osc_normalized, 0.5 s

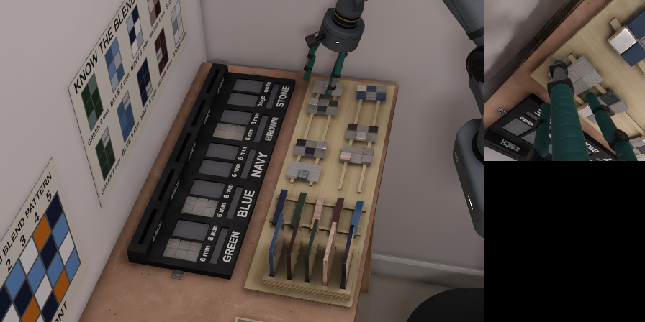R 401 -418 38, 24 -7 -97, -92 28 -25, 70. Base. Camera 562 1156 1309, 3 -71 -70, -100 2 -6

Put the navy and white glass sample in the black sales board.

[0.000, 0.000, 0.000, 0.000, 0.000, 0.000, 0.16, 0.000, 0.000, 0.000]
